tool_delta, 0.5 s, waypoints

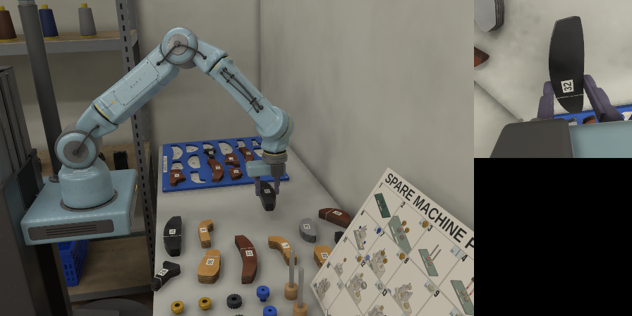R 91 514 1037, 0 100 0, -99 0 -12, 42. Base. Camera 1367, -1 37 93, 100 3 0

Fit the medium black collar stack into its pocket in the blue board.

R316454497500500497492 B500500500
